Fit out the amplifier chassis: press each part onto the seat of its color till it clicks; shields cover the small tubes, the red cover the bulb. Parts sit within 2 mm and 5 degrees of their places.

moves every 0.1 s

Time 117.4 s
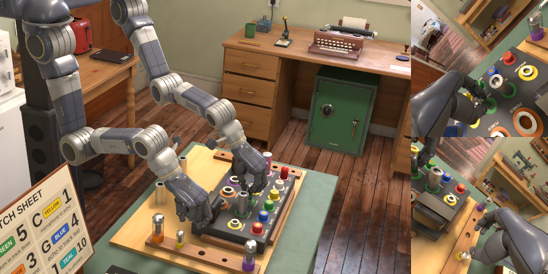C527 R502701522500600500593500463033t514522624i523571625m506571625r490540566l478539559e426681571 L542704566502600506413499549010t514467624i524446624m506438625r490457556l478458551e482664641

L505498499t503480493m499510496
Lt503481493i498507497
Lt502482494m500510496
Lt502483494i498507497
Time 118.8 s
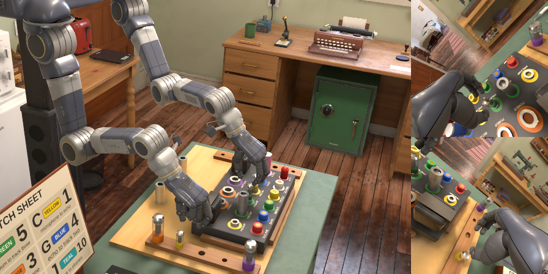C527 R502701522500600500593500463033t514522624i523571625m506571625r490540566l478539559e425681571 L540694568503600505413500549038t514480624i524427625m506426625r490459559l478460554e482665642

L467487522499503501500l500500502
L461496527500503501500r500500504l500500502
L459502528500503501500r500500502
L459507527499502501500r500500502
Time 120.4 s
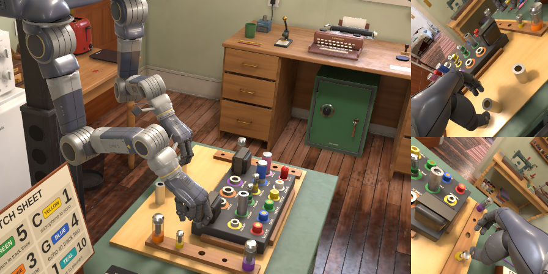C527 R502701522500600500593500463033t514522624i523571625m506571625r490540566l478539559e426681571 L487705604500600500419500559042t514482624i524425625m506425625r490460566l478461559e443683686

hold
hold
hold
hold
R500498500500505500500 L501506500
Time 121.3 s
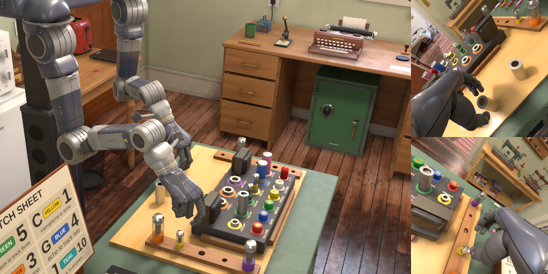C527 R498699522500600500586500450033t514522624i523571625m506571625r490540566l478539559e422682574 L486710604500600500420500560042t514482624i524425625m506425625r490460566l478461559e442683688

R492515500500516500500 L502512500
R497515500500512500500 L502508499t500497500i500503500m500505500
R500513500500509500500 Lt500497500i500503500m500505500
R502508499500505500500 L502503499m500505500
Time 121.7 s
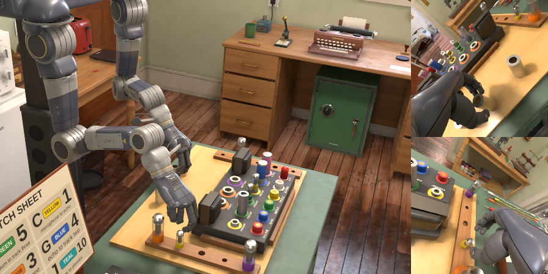C527 R494705523500600500573499431033t514522624i523571625m506571625r490540566l478539559e418683577 L486714604500600500420500560031t515477624i523430625m506432625r490460566l478461559e441682688

L502502500t500497500i500503500m500505500
L502496500i500503500m500505500
L504488499t500497501i500503501m500505500
L514479495t500502501i500503501m500499500
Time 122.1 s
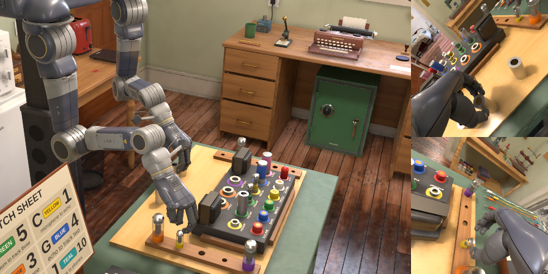C527 R495705523500600500572499431033t514522624i523571625m506571625r490540566l478539559e418683577 L487712604500600500420500560026t515476624i523433625m506436626r490460566l478461559e442683688

L526473491t500501500i500504500
L535472488i500506499m500499499
L539475486i500506500
L541478485
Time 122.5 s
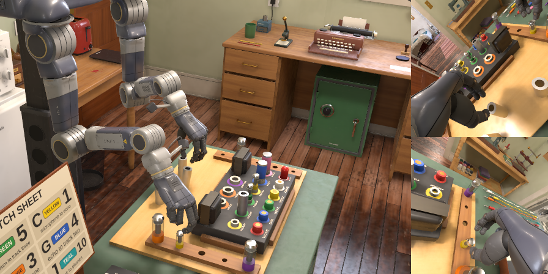C527 R495705523500600500572499431033t514522624i523571625m506571625r490540566l478539559e418683577 L498699600500600500420500560025t515477624i523438625m506436625r490460566l478461559e452683675

L543479485i500504500
L544480485i500506500
L544482484
L545484484i500505500
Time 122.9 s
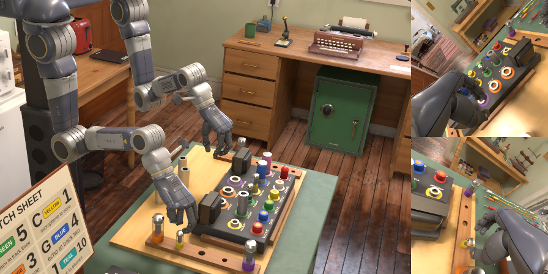C527 R495705523500600500572499431033t514522624i523571625m506571625r490540566l478539559e418683577 L519688592500600500420500560021t515477624i524445626m506436625r490460566l478461559e467679661

L546486484t500495500i500502499m500501500
L547489484t500490498i499503498m500504499r500500498l501499499
L546491484t500494500i500502500m500504500r500500501l501500500
L541497485t500495501m500504501r500500501
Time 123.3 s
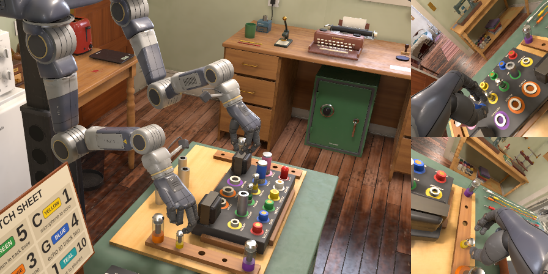C527 R495705523500600500572499431033t514522624i523571625m506571625r490540566l478539559e418683577 L539682585499600500420499560011t515469623i523449625m506439625r490460565l479461559e480671652

L535503487t500498501m500504501r500500501
L523509492t500495500m500505500
L511511496t500494500m500506500
L505508498t500494500m500506500
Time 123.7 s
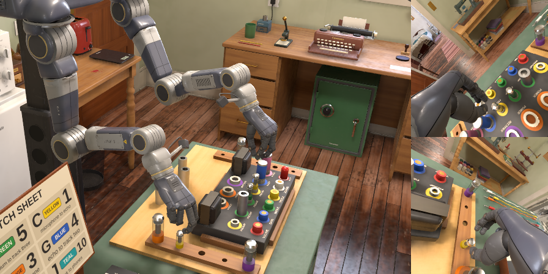C527 R495705523500600500572499431033t514522624i523571625m506571625r490540566l478539559e418683577 L548684582500600500420500560003t515465625i524449625m506444625r490460566l479461559e485666649

Lt500495500m500505500
Lt500494500
Lt500497499i500502499m500502499
Lt500491497i499504499m500504498r500500498l500500499
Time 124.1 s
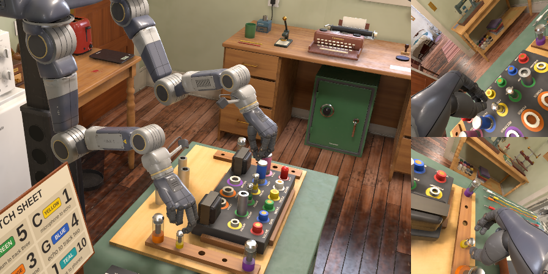C527 R494705523500600500572499431033t514522624i523571625m506571625r490540566l478539559e418683577 L549685582500600500420500560000t515460625i524449626m506449626r490460566l479461559e485666649

Lt501487495i498507498m499507497r500500497l500500497
R502503500 Lt500495498i499503499m500503499r500500497l501500497
Lt500497499i500502499m500501499r500500497
R501503500 Li500501499r500500497l500499498
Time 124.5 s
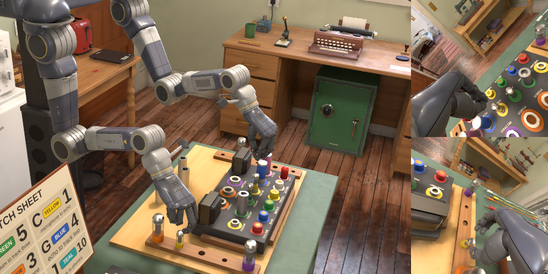C527 R495706523500600500572499431033t514522624i523571625m506571625r490540566l478539559e418683577 L548685582500600500420500560000t515460624i523452625m506451625r490460563l479461557e485667649

Lr500499498
hold
Lr500499499
L499502500t500498499i501497500m500499500
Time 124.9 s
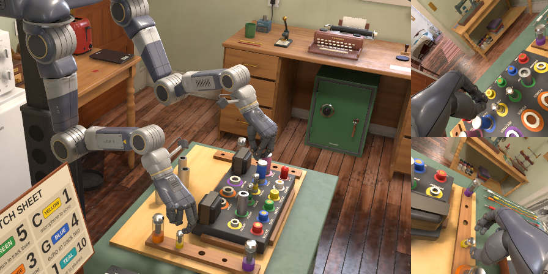C527 R494706523500600500572499431033t514522624i523571625m506571625r490540566l478539559e417683577 L548685582500600500420500560000t515460624i523452625m507450624r490459561l479460555e485667649

L492501502t500508500i502487502m500489501r500500502l500500502
L480503506t500518500i502478502m500481501r500499503l500501504
L467507511t500521500i502474500m500477500r500500503l500501504
L458512514t500514500i499482498m500484500r500500502
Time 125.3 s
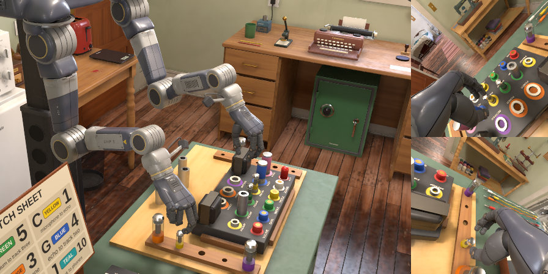C527 R494706523500600500572499431033t514522624i523571625m506571625r490540566l478539559e417683577 L536686586501600500420501560033t515478624i525431626m507429625r490459564l478461559e479672653

L455515515r500500502
L455517516r500501502
L455518516
L455519515
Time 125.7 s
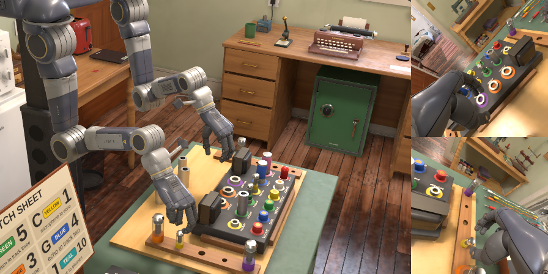C527 R494706523500600500572499431033t514522624i523571625m506571625r490540566l478539559e417683577 L515693594501600499420501560042t515481624i524425626m507425625r490460566l478461559e464680664

L456521514501500501500
L460522514
L465522512
L475519508
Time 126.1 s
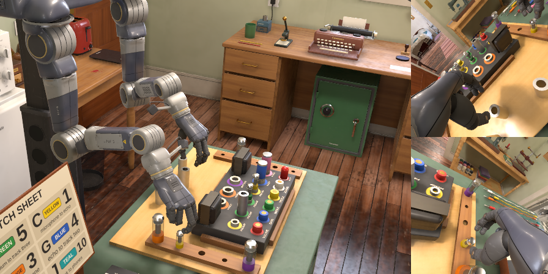C527 R494706523500600500572499431033t514522624i523571625m506571625r490540566l478539559e418683577 L497702600500600500420500560042t515481624i524425626m507425625r490460566l478461559e451683677

L487516504
L496511501
L500507499
hold
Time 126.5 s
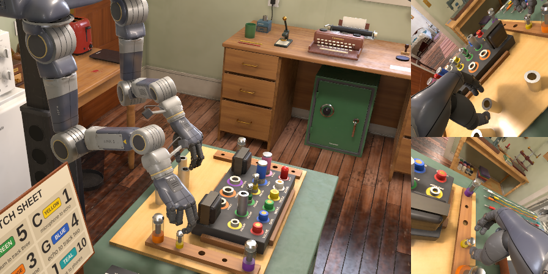C527 R494706523500600500572499431033t514522624i523571625m506571625r490540566l478539559e418683577 L495705601500600500420500559042t515481624i524425626m507425625r490460566l478461559e448683680

L501502499
hold
L501504500
L501509500
L502514500
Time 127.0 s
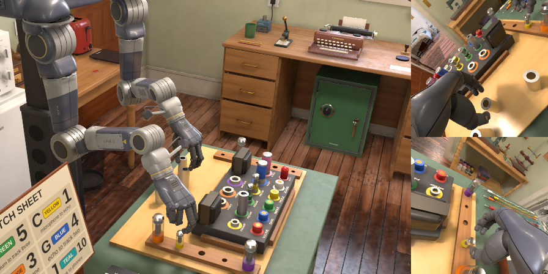C527 R494706523500600500572499431033t514522624i523571625m506571625r490540566l478539559e418683577 L495706601500600500420500560042t515481624i524425626m507425625r490460566l478461559e447683681

L502520500
L501520500t500494500i500505500m500505500
L501515500
L501509499i500506500m500505500
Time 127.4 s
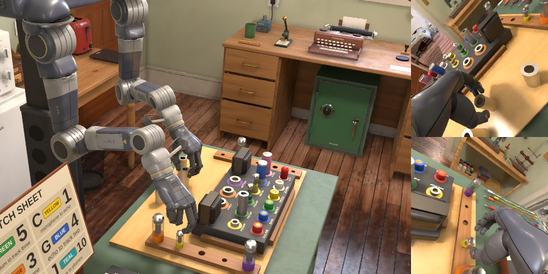C527 R494706523500600500572499431033t514522624i523571625m506571625r490540566l478539559e418683577 L495712601500600500420500560036t515479624i524427626m507427625r490460566l478461559e445683683

L502506500t500496500i500506500m500505500
Lt500496500i500506500m500505500
L502503499t500496500i500506500m500505500
L502499499t500495500m500505500
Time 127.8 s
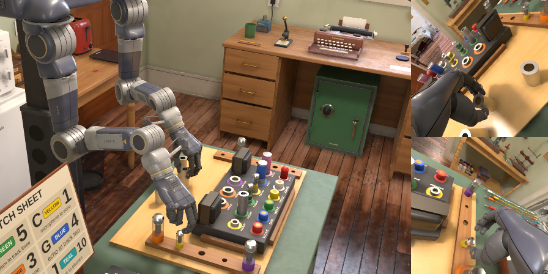C527 R494706523500600500572499431033t514522624i523571625m506571625r490540566l478539559e418683577 L495714601500600500420500560025t515474625i524434626m507433625r490460566l478461559e445683683

L502491499t500499500i500502500m499500500
L509482497t501493498i499504499m500502499
L521473493t501488497i499506498m500504498r500500497l501499498
L531469489t502484495i499508497m500507497
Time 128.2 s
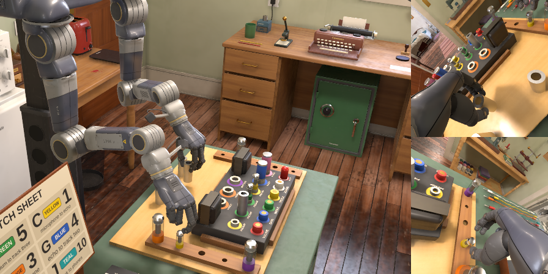C527 R494706523501600500572499431033t514522624i523571625m506571625r490540566l478539559e418683577 L499705599500600500420500560023t515473624i524435626m507435625r490460565l479461559e449683678

L538470487r500500497l501499497
L541474486t502485496i499509498r500500497
L543476485l500500498
L544478484r500500497l500500498
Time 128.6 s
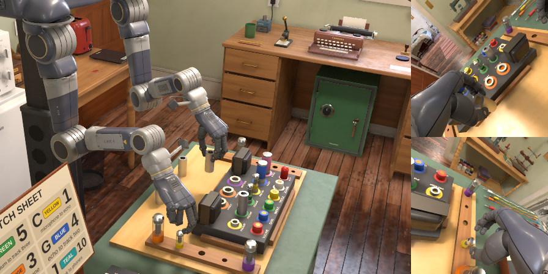C527 R494706523500600500572499431033t514522624i523571625m506571625r490540566l478539559e418683577 L516692593500600500420499560022t515472624i524436626m506435625r490460561l479460556e464680664

L546480484
L547482484i498509497r500500497l500499498
L548485484
L545491484r500499498l500499498
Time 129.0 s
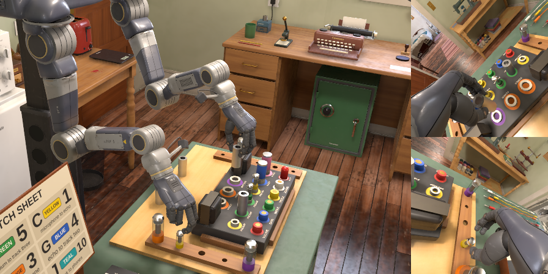C527 R494706523500600500572499431033t514522624i523571625m506571625r490540566l478539559e417683577 L533684587499600500420499560022t515472624i524436626m506435625r491460559l479459554e478672653

L540498486
L530504490
L518509494r499499499l500499499
L508510496
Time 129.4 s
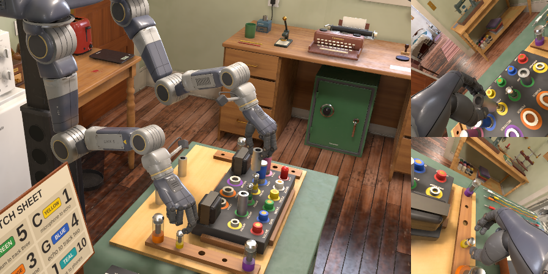C527 R494706523500600500572499431033t514522624i523571625m506571625r490540566l478539559e417683577 L548684582499600501420499560022t515472624i524436626m506435625r490459557l478458552e485666648

hold
L502503499r500499499l500500499
hold
hold
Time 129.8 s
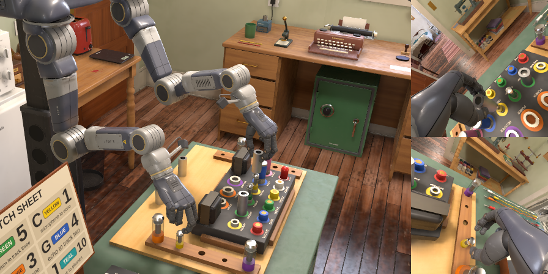C527 R494706523500600500572499431033t514522624i523571625m506571625r490540566l478539559e417683577 L548685582500600500420500560022t515472624i524436626m506435625r490458556l478458551e485666649

L503505499498500500500
L503507499497500500500
L503510499
L503512499
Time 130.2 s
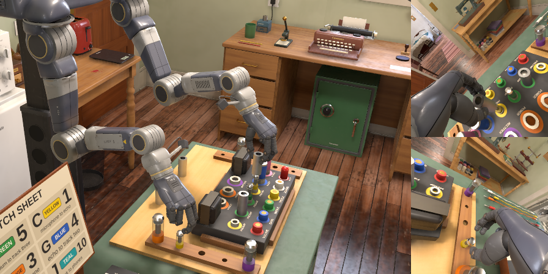C527 R494706523500600500572499431033t514522624i523571625m506571625r490540566l478539559e417683577 L548687582500600498420501560022t515472624i524436626m506435625r490457556l478458551e484668650

L503516498
L503519498
L503520499
L503520499
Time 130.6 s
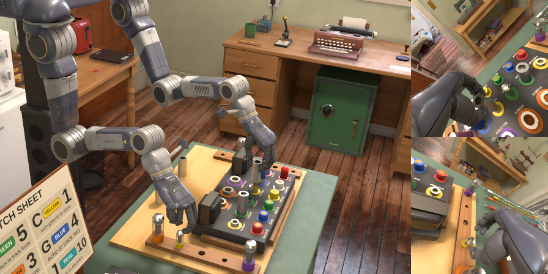C527 R494706523500600500572499431033t514522624i523571625m506571625r490540566l478539559e417683577 L549694582500600498420501560022t515472624i524436626m506435625r490457556l478458551e483669651

L503520499
L503519498
L503516498
L502514499
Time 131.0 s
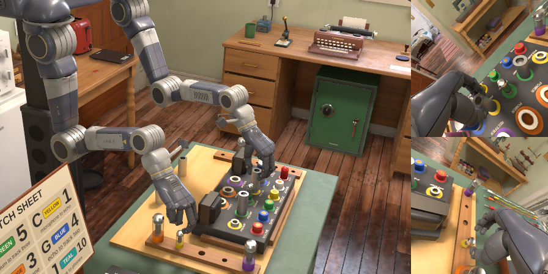C527 R494706523500600500572499431033t514522624i523571625m506571625r490540566l478539559e417683577 L549701582500600498420501560022t515472624i524436626m506435625r490457556l478458551e481670652

L502509499
hold
hold
hold
Lt501489497i499507498m500505499
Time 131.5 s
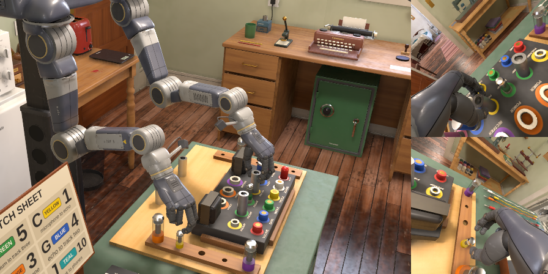C527 R494706523500600500572499431033t514522624i523571625m506571625r490540566l478539559e417683577 L549702582500600498420501560022t515472624i524436626m506435625r490457556l478458551e481671652

L503503499t500496499i500502499m500502499
L503502499t500501500i500499500m500499500
L503500498t500502500i500498500m500498500
L503494498t500503500i500497500m500497500
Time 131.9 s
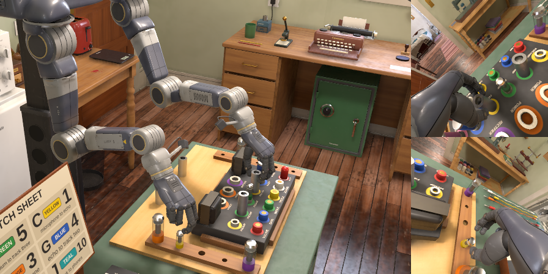C527 R494706523500600500572499431033t514522624i523571625m506571625r490540566l478539559e417683577 L549702582500600498420501560026t514474624i524434626m507433625r490457556l478458551e481670652

L503487498501500500500t500504500i500496500m500496500
L503485499502500500500i500495500r500500503l501502503
L502488499502500500500t501495500i500506499m500504500r500502510l501503509
Lt501487500i500513499m500511500
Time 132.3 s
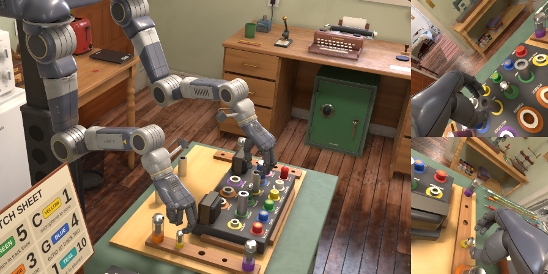C527 R494706523500600500572499431033t514522624i523571625m506571625r490540566l478539559e417683577 L548695582500600500420500559026t515475624i524434625m507433625r490459562l479461556e482669651

L502501499i499512500m500511500
L502503499t500495499i499502500m500502500
L502504499t502481493i498509497m499509496r500500498l500500498
Lt500498499i500502499m500501499r500501500l501500500
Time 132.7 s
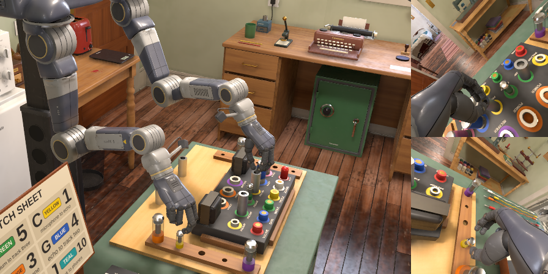C527 R494706523500600500572499431033t514522624i523571625m506571625r490540566l478539559e417683577 L548696582500600500420500559000t516458621i523445624m506443623r490459565l479461559e482669651

L503505499t502485495i499510497m499509497r500500499l500500499
L502509499t503475487i497514494m499513494r500500497l500499498
L501513500t505467479i496518491m499517490r500500497l501500497
L501515501t500510504i501496502m501494503r500500502l500500502
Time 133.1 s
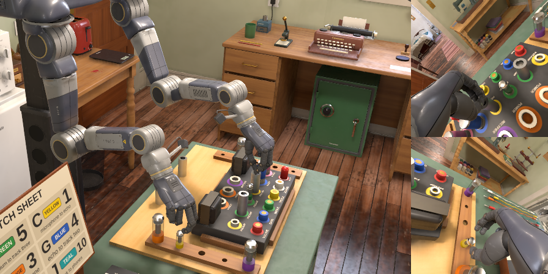C527 R494706523501600500572499431033t514522624i523571625m506571625r490540566l478539559e417683577 L548697582501600499420501559000t515451619i523448623m505450621r490460562l479461556e482670651

L501519503t500510504i501497502m501494504r500500502l500500501
L500522503m501495503r500499500l500499500
L499525503t499508502i501494502m500497502r500500501l500500501
Lt500509503i501492503r500500502
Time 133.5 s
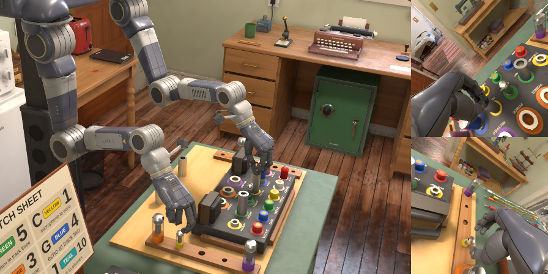C527 R494705523501600500572499431033t514522624i523571625m506571625r490540566l478539559e418683577 L548697582502600497420504559000t515457621i523448623m506446623r490460565l478461558e481670652

Li501493503
L499525503t501502501i501497501m500499501r500500499l501500500
Lt502495498i500501500m500502499r500500497l501500497
R504503499 L499524503t502491497i499503499m500504498
R503507499 L500517502t502492497i499502500m500503499r500500497
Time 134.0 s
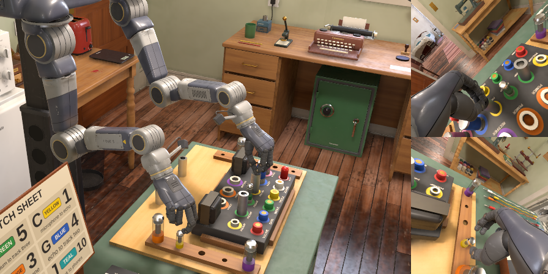C527 R494706523501600500572499431033t514522624i523571625m506571625r490540566l478539559e418683577 L548697582502600497420504559000t514456621i523449623m506447623r490460563l479461557e481670652

R503512499t501504500i500496500m500496500 L500509501t502493498l500500498
R502518500i500495500 L500499501t502498499i500498500m500499500r500500499l501500500
R501522500t500504500i500495500m500496500 L498490502t501506502i501494502m501495502r500500502l500500502
R501518500t500504500i500495500m500496500 L487484508t500520503i502484501m501483502r500499503l500500502
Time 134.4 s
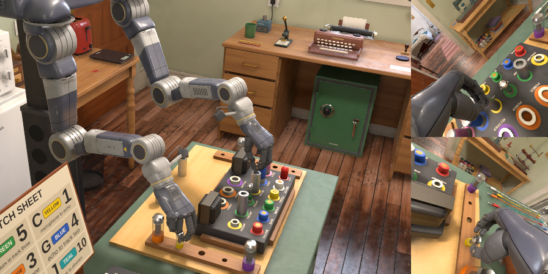C527 R495713523500600500572500431024t515527624i523565625m506566625r490540566l478539559e416683578 L547694583500600500420500559000t515458622i523444625m506444624r490460563l479461557e482670651

R501512500t500504500i500495500m500496500 L472486517t500525503i501482501m500479502r500499503l500500502
R501507500t500504500i500495500m500496500 L462495524i500484500r500500502l500500502
R501505500t500504500i500495500m500495500 L459502527
R502504500t500504500i500494500m500495500 L458507528m500498500
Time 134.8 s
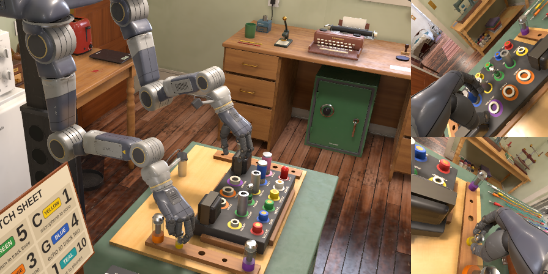C527 R494715523501600500572499431016t515530624i524561626m506561625r490540566l478539559e415683578 L529691594501600499420501559040t515481624i524426625m506425625r490460566l479461559e471677660

Rt500499500i500500499m500498500 L458509528
R502497500t500505499i499497499m500499499 L457511527
R502488500t501512497i499495498m500497498r500500498l501500498 L457513527
R504473500500498500500t501514496i499494498m500496498r500500497 L458515527
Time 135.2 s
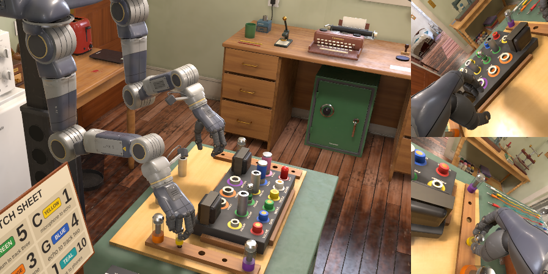C527 R494710523500600500572500431014t515531624i524560626m506561625r490540565l479539558e415683578 L509696607500600499419501559041t515481624i524425625m506425625r490460566l479461559e454683673

R507461501500496501500t501510497i499495498m500496498l501501497 L460517527
R515457505500495501500t501510497i499493498m500495498r500500497 L465518523
R524460509501494500500r500500497l500500498 L472519519
R533467512501494500500t502511497r500500497l500500498 L482517512
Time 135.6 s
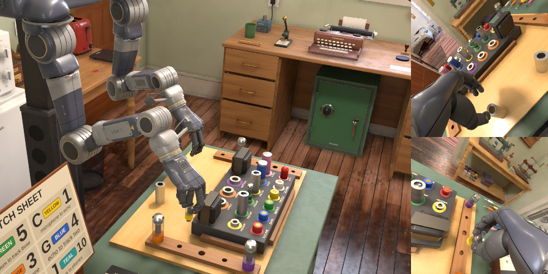C527 R500693525500600500577500436013t515531624i524559626m506561625r490540561l479540556e425681573 L495702616500600500419501559041t515481624i524425625m506425625r490460566l479461559e438682689

R540475515500494501500r500500497l500500498 L492513505
R545485517500494500500t502512497m499494498l500501498 L498509501
R547495518500494500500r500501497l500501498
R546509517500494500500l500501498 L501503500
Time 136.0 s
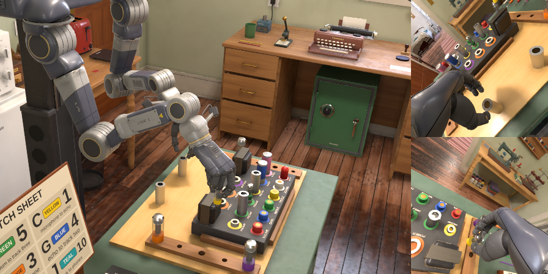C527 R521685534499600500583500445013t515531624i524559626m506560625r490540558l479541553e440676569 L493705618500600500420500559041t515481624i524425625m506425625r490460566l479461559e434681692

R542520516500494499500t502514496i498492498l500501498
R530528511500495499500t502515495i498492497m500494497r499501499
R518532506500496499500
R510526502r500502499
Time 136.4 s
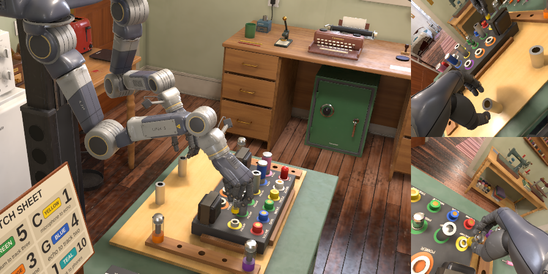C527 R531697539500600500587500451013t515532624i524559625m506560625r490541556l478542551e443674569 L493705618500600500420500559041t515481624i524425625m506425625r490460566l479461559e434681692

R505518500500499500500t502514496
R503510499
R502505499
hold
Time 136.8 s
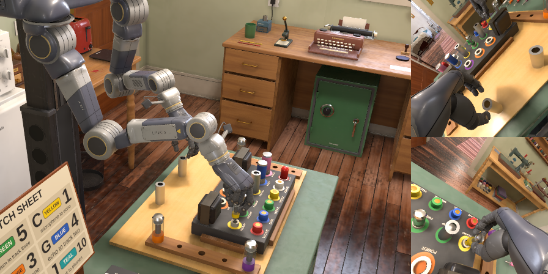C527 R531700539500600500587500451013t515532624i524559625m506560625r490543556l478542551e443675569 L493705618500600500420500559041t515481624i524425625m506425625r490460566l479461559e434681692

hold
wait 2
R503505499
R504507499
R504510499
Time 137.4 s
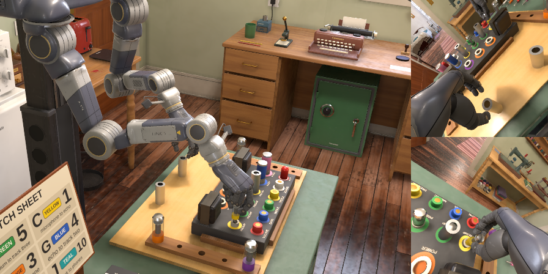C527 R531701538500600500587500451013t515532624i524559625m506560625r490543556l478542551e442675570 L493705618500600500420500559041t515481624i524425625m506425625r490460566l479461559e434681692

R504512500
R503512500
R503509499
hold
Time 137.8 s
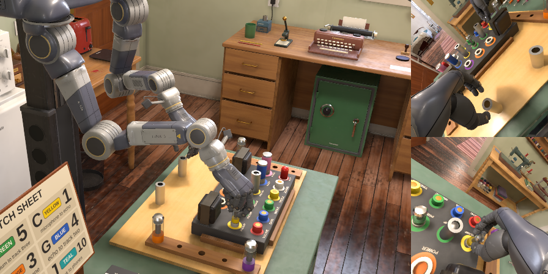C527 R532704539500600500587500451013t515532624i524559625m506560625r490543556l478542551e442675570 L493705618500600500420500559041t515481624i524425625m506425625r490460566l479461559e434681692

hold
hold
R502508499t502518494i498490497m500493497r499500500
R501510500t503529488i497485495m500487495r499500501
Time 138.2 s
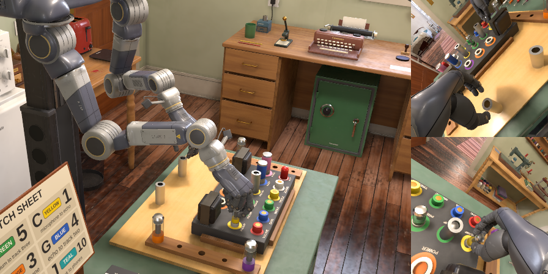C527 R532704539500600500587500451012t515532624i524559625m506560624r490543556l478542551e442675570 L493705618500600500420500559041t515481624i524425625m506425625r490460566l479461559e434681692

R500513500t504535484i497482493m499485493
R499517500i497482492m499484493r500501500
R498520500t505534484m499484492
R499521500
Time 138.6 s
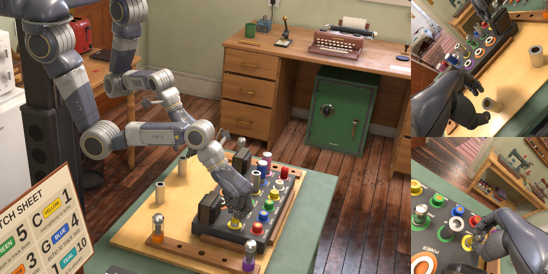C527 R531705539502600499587498451010t514533624i525558625m505560624r490543556l478542551e441676570 L492705618500600500420500559041t515481624i524425625m506425625r490460566l479461559e434681692

hold
hold
hold
R501513498t504528488i496486494m501486494r500500499
R502506498t504525490i497488495m501488495
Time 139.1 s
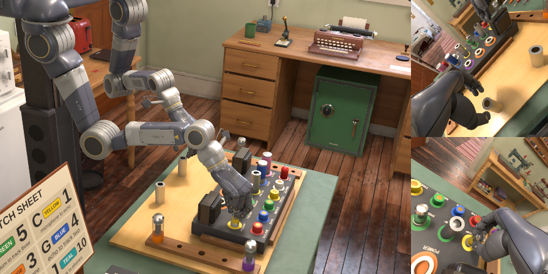C527 R531705539501600499587498451010t514534623i524558625m505561624r490543556l478542551e441675570 L492705618500600500420500559041t515481624i524425625m506425625r490460566l479461559e435681691

R503502498t504522492i497488496m501489496
R503499498t503521493i498489496m500490496
R503498499t502520493i497490496
Rt502519493i497490496m500491496
